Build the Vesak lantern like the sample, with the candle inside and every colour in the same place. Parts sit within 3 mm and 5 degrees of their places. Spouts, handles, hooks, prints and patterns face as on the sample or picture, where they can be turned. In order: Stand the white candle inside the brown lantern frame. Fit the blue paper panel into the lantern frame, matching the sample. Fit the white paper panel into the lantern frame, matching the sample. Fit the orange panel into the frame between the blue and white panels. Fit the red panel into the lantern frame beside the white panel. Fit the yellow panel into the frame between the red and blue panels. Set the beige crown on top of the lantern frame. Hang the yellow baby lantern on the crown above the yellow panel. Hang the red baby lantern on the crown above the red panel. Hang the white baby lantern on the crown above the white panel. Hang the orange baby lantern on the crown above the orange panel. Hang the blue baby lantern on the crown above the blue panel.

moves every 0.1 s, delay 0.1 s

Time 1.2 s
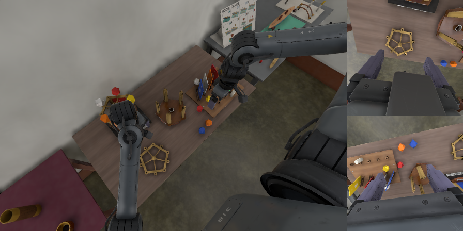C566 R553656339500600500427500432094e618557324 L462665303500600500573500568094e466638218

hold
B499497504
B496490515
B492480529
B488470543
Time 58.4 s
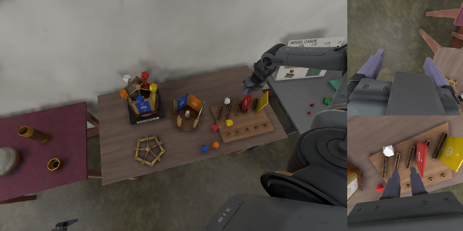C567 R613694369500600500600500499026e624572316 L398693196500600500485500599094e474650154

R529512503500510500500
R515512501500505500500
R505509500
hold
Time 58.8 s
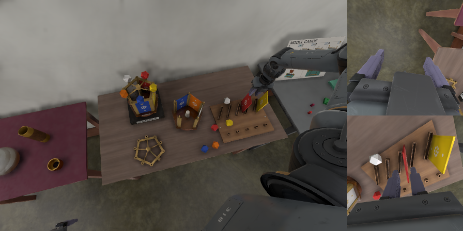C567 R621699369500600500599500489026e623574317 L398693196500600500485500599094e474650154

hold
hold
hold
R499506499500501500500
R499513497500502500500
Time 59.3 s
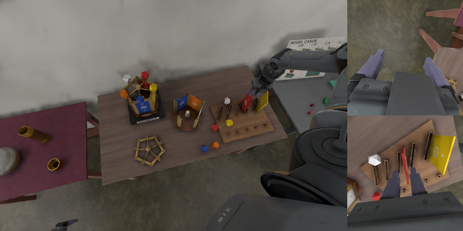C567 R621699369500600500599500489026e622575317 L398693196500600500485500599094e474650154

R500519497
R501521498
R500519500
R500515500
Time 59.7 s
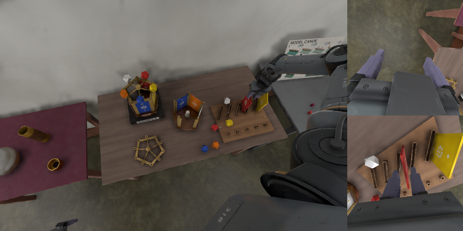C567 R621707368500600500599500488026e618580319 L398693196500600500485500599094e474650154

R500508500
hold
R500500500
R500500500501500500474
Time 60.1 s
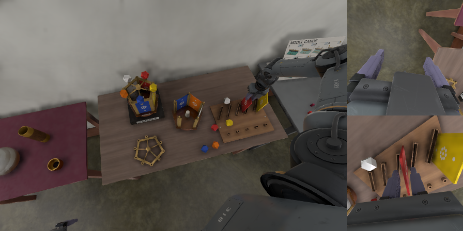C567 R621710368500600500599500488026e617581320 L398693196500600500485500599094e474650154

hold
hold
hold
hold
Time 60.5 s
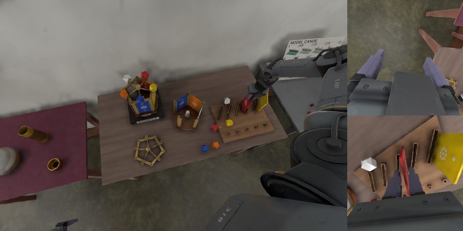C567 R621710368500600501599500488006e618581320 L398693196500600500485500599094e474650154

hold
hold
R500496500
R500491500
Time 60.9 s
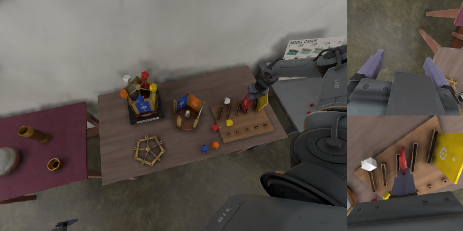C567 R621710368500600501599500488003e618581320 L398693196500600500485500599094e474650154

R500484500
R500480500
R501483500
R500489500499500500500
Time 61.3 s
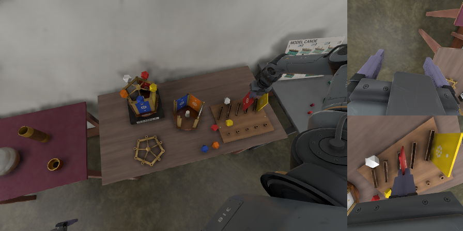C567 R621702368500600501599500488003e622576317 L398693196500600500485500599094e474650154

R499495500
R500498500
hold
hold
R500494500
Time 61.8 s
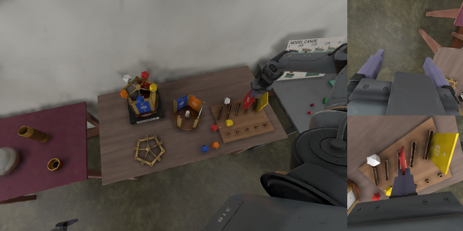C567 R621701368500600500599500488003e622575317 L398693196500600500485500599094e474650154

R499485500
R497472499500502500500
R492462497500504500500
R485456494500506500500
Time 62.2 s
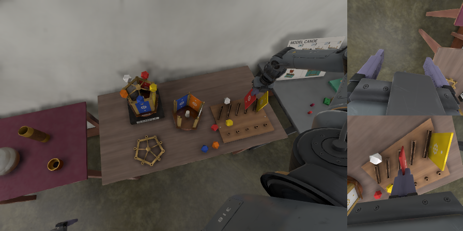C567 R620692368500600501599500486003e628569312 L398693196500600500485500599094e474650154

R478456491500509500500
R470462488499513500500
R463469486499516500500
R459476485499518500500
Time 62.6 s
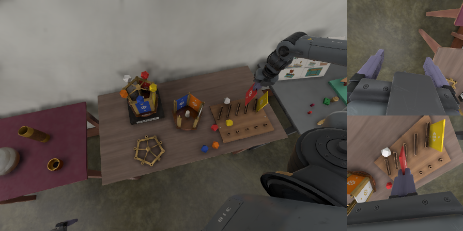C567 R609674364500600501595500470003e633563306 L398693196500600500485500599094e474650154

R458483484499519500500
R458489484500519500500
R458493484500518500500
R458495484500518500500
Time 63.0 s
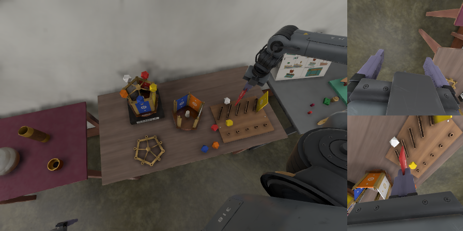C567 R591667357501600501583500444003e632564307 L398693196500600500485500599094e474650154

R457495484500518500500
R458495484499518500500
R458494484500519500500
R458494484500519500500
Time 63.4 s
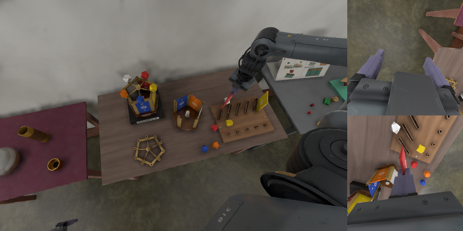C567 R572665350501600500565499424003e627567313 L398693196500600500485500599094e474650154

R458495484500519501500
R459495484500519500500
R459495484500518500500
R458495484500518500500e472507521
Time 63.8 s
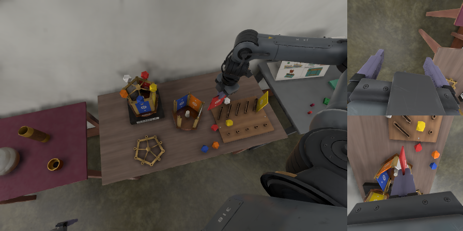C567 R554662342501600501541500409003e617571321 L398693196500600500485500599094e474650154

R458495484500519500500
R458496485500519500500
R459499483499518500500e463503519
R460501484500517500500e460499518
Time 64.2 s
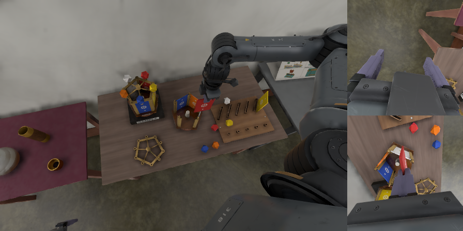C567 R535660335501600500514500401003e602574330 L398693196500600500485500599094e474650154

R464504487500516500500e463496515
R477508491500511500500e475498509
R489510496500506500500e488500504
R497507498e497501501
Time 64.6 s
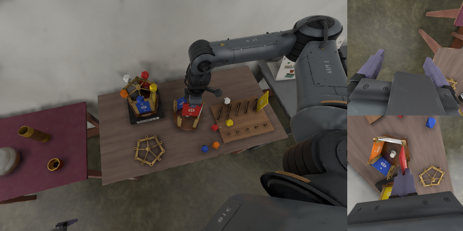C567 R523662330502600500495500400003e590573335 L398693196499600500485500599094e474650154

Re500500500
R500500500
R500500501
R500501501
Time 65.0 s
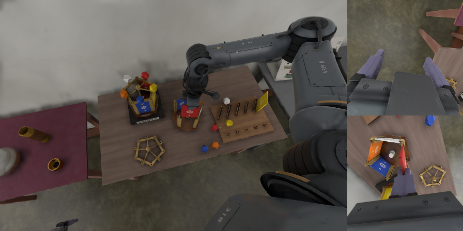C567 R522665330502600500493500400003e590574335 L398694196500600500485500599094e474650154

R500503500
R500505500e499497501
R500508500e500497501
R500508501e498497501
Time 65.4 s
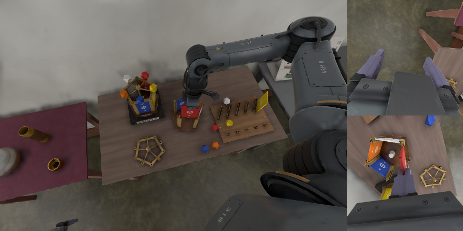C567 R522666330501600500493500400003e589573335 L398694196499600500485500599094e474651154

R501508500
R500506500
hold
R500501500
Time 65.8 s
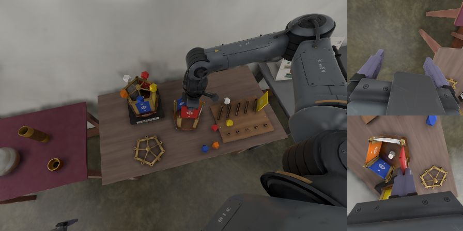C567 R522669330502600500493500400003e589573335 L398693196500600500485500599094e474650154

hold
hold
R500503500
R500506500
R500510499
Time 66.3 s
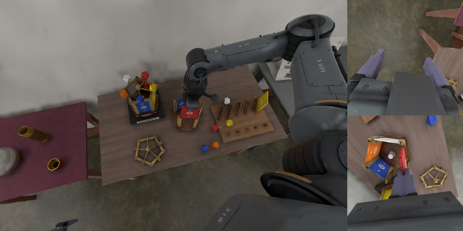C567 R522670330502600500493500400003e588573335 L398693196500600500485500599094e474650154

R500514500
R500524500
R500533500500500501500
R500538500
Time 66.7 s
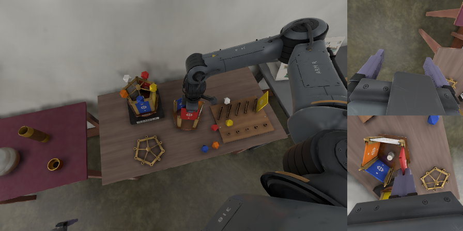C567 R522678330502600500493500400003e586578335 L398693196500600500485500599094e474650154

R500539500
R500538500e488514500
R500536500
R500528501
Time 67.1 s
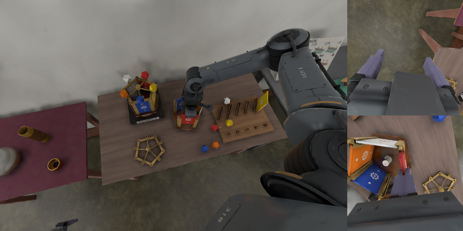C567 R522695330501600500493500400003e581585335 L398693196500600500485500599094e474650154

R500520500
R500514500
R499509500
R500504500
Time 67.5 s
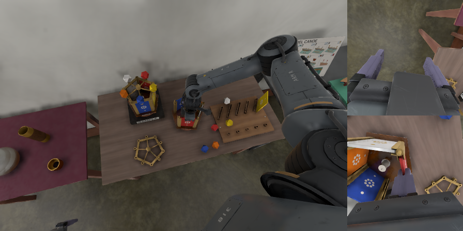C567 R522704330501600500493500400003e580588334 L398693196500600500485500599094e474650154

hold
hold
R500502500500500499523
hold
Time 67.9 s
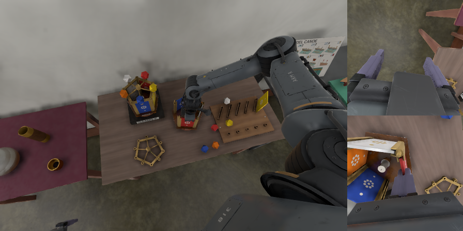C567 R522704330501600500493500400003e580588334 L398693196500600500485500599094e474650154

hold
hold
hold
hold
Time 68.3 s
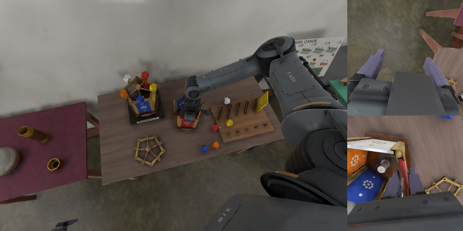C567 R522705330501600500493500400026e579588334 L398693196500600500485500599094e474650154

R500496501
R500491500
R500480500
R500467500
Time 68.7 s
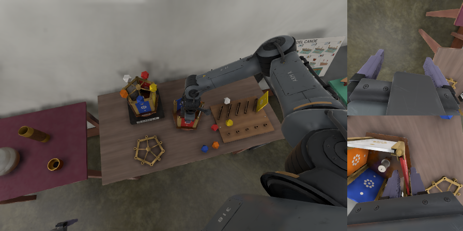C567 R522702330501600500493500400026e581586335 L398693196500600500485500599094e474650154

R509463503500497500500
R524468507500492500500
R538479511500488500500
R545493513500486500500
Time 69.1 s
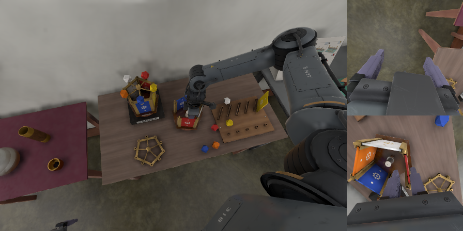C567 R529687332501600500501500400026e594579333 L398693196500600500485500599094e474650154

R548502514499485500500
R549504514499485500500
R549503515500485500500
R549503515500485500500
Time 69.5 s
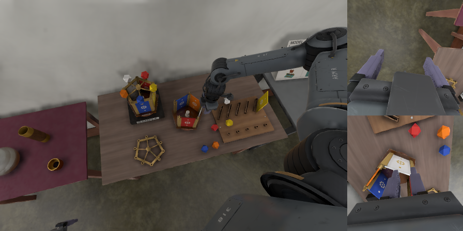C567 R550687339501600500524500403026e611575325 L398693196500600500485500599094e474650154

R549504515500485500500
R549504515500485500500
R549503514500484500500
R548503515500484500500
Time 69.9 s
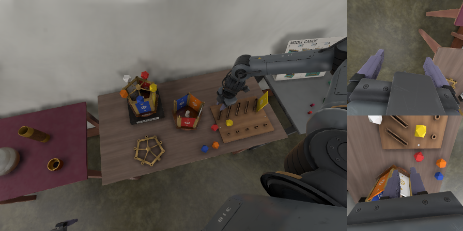C567 R572689345501600500545499411026e623572317 L398693196500600500485500599094e474650154

R549504515500485500500
R549504515500485500500
R549503515501485500500e512496486
R548503515501484500500e510498488
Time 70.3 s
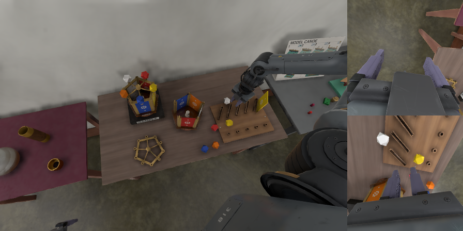C567 R593690352501600500565499424026e629569311 L398693196500600500485500599094e474651154

R548503515500484500500e507499491
R548503515500485500500
R549503515500485500500
R549504514500485500500
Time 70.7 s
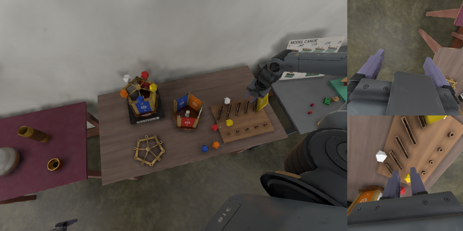C567 R615691359500600500581500441026e631569308 L398693196500600500485500599094e474650154

R548504515500484500500
R548503515500484500500
R546505514501486500500
R542509513501488500500
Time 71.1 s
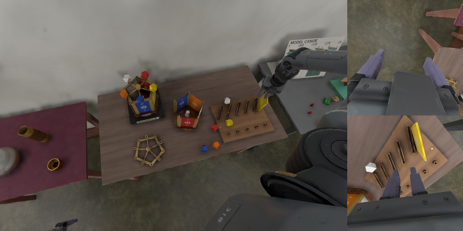C567 R636693365500600500592500461026e628571312 L398693196500600500485500599094e474650154

R531512510500490500500
R516513506
R506510502501498499500
hold
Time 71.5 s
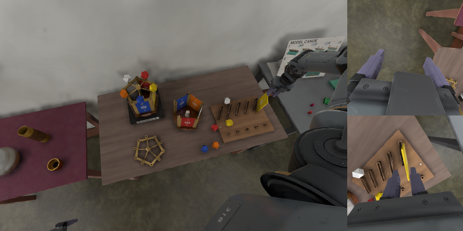C567 R647698369500600500596500473026e623576316 L398693196500600500485500599094e474650154

hold
R500500500
hold
R500504500
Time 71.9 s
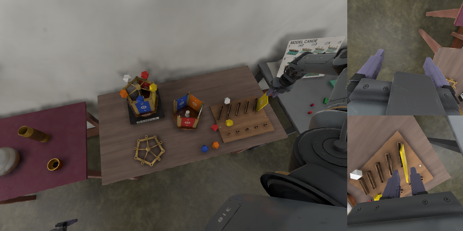C567 R648699369500600501596500473026e623576316 L398693196500600500485500599094e474650154

R499509502
R499515502
R499520501
R500521500
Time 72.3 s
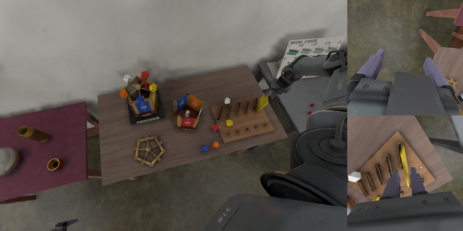C567 R647705369500600500596500473026e619581318 L398693196500600500485500599094e474650154

R499518500
R500512500500499500500
hold
hold
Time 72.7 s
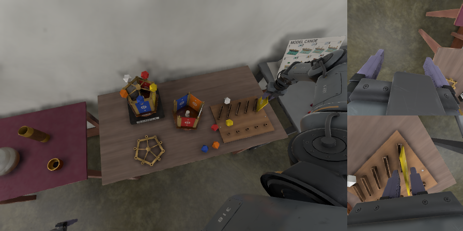C567 R647710369500600500597500474026e617587319 L398693196500600500485500599094e474650154

hold
R500500500500500500474
R500500500
hold
hold
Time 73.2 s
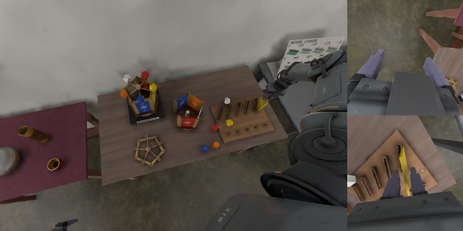C567 R647710369500600500597500474017e617586319 L398693196500600500485500599094e474650154

hold
hold
R500498500
R500494501
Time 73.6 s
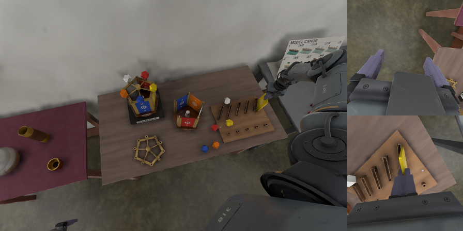C567 R647710369500600500597500474003e617586319 L398693196500600500485500599094e474650154

R500488501
R500481500
R500480499
R500485499
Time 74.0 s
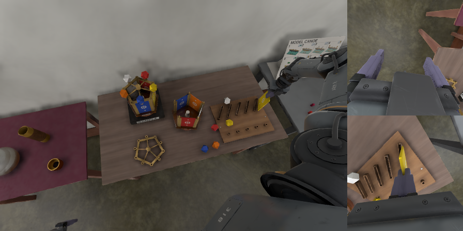C567 R647703369500600500597500474003e621579318 L398693196500600500485500599094e474650154

R500492499
hold
hold
hold
R500493500
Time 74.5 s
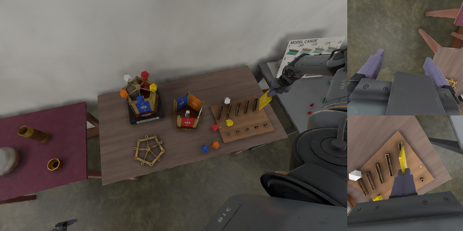C567 R647701369500600500597500474003e622578317 L398693196500600500485500599094e474650154

R499485500
R496472500
R492461499
R485456497500499501500
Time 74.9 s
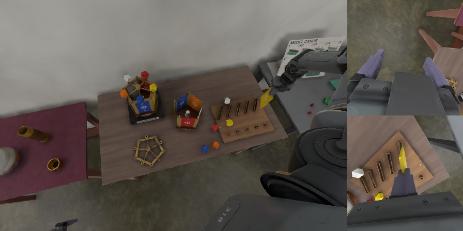C567 R646692369500600501597500474003e628571312 L398693196500600500485500599094e474650154

R476457495499497501500
R466462494499496500500
R459469494499496500500
R454477492500495500500
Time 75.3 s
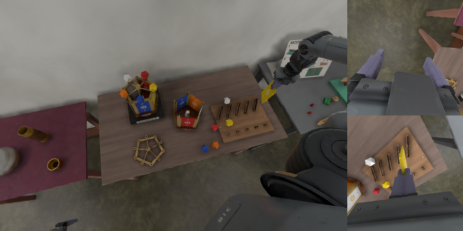C567 R634674367500600501598500478003e636564303 L398693196500600500485500599094e474650154

R450484491500495500500
R449490491499495500500
R448494492499494501500
R448495491500494501500
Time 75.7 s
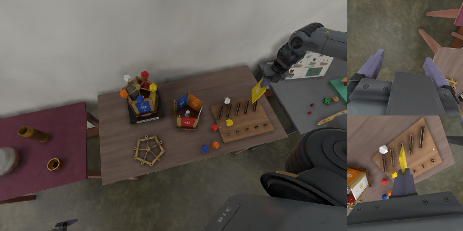C567 R613667363500600500599500486003e636563303 L398693196500600500485500599094e474650154

R448495491500495500500
R448496491500495500500
R448496491500495500500
R449495491500495500500
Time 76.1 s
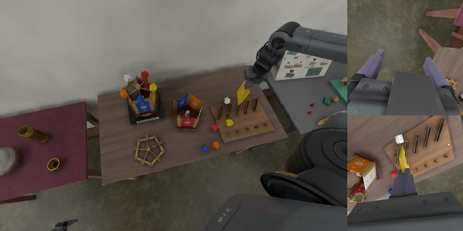C567 R590665359500600501600500494003e631565308 L398693196500600500485500599094e474650154

R449495491500495500500
R448495492500494501500
R448495491499494501500
R449495491499495500500
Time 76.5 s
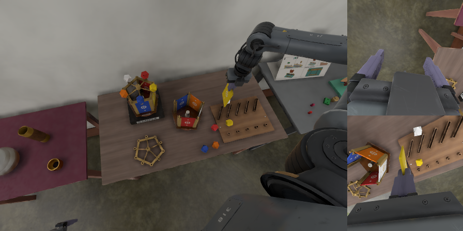C567 R567663355500600501600500502003e622569317 L398693196500600500485500599094e474650154

R448495492500495500500
R448495491500494500500e467506523
R448495491500494500500e464505522
R449495492500495500500e461504521
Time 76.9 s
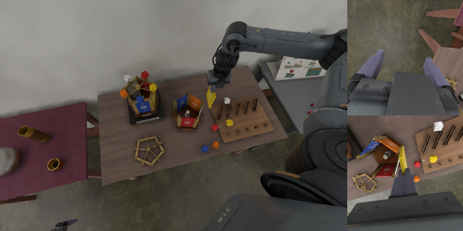C567 R544661351500600500599500511003e608572327 L398693196500600500485500599094e474650154

R449497490500495500500e457501520
R448497490500495500500e453493519
R449498491500495500500e453486516
R452501492500495500500e452485513
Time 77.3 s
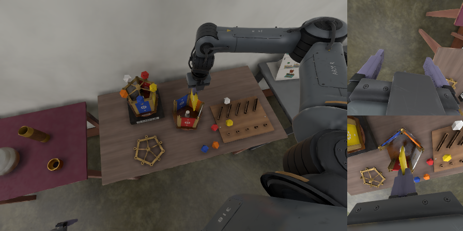C567 R522660347500600500598500518003e588570336 L398693196500600500485500599094e474651154

R458505494500495500500e456488509
R472509496
R487510498500499501500
R497507498
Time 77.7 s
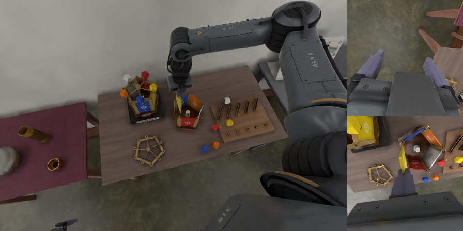C567 R506662344500600500597500524003e574568338 L398692196499600500485500599094e474650154

hold
R500500500
hold
hold
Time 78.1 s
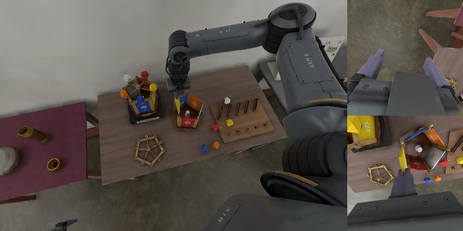C567 R506663344500600500597500524003e574568338 L398692196500600500485500599094e474650154

R500503500
R500506500
R500509500
R500510500
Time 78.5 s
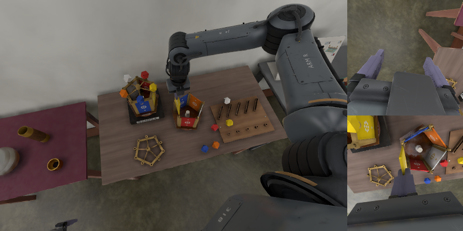C567 R506665344500600500597500524003e574569338 L398692196500600500485500599094e474650154

R500508500
R499506500501500500500
hold
hold
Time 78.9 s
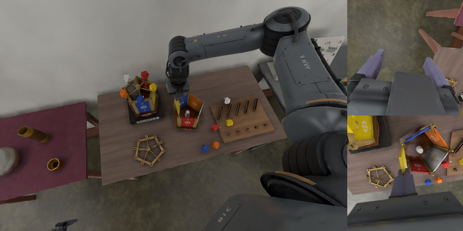C567 R506668344500600501597500524003e573570338 L398692196500600500485500599094e474650154

R501500500
hold
hold
R500502499
